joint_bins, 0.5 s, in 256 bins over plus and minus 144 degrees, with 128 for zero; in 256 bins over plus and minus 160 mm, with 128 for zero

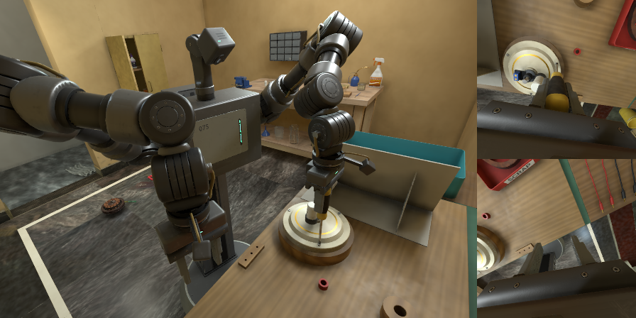R joints 135 33 -126 111 -69 31 -18, 489 -271 247, 1 0 -100, 0 -100 0, 56. L joints 133 3 -128 100 -49 37 18, 504 69 227, 0 1 -100, 21 -98 -1, 29. Torso joints 689. Base. Camera 783 -356 634, -74 47 -48, 57 82 -7

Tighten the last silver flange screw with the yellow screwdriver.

128 128 128 128 128 128 128 129 128 129 128 128 128 128 71 0 128 128 128 128
